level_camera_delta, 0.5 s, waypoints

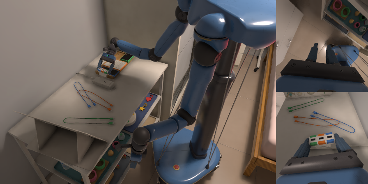R -258 940 1289, -37 63 -68, -92 -14 37, 79. L -34 983 577, -18 98 2, 10 0 99, 30. Base. Camera 1054, -1 67 75, 100 1 0

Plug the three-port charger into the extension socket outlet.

R500515467482512491487 L500500500 B500500500
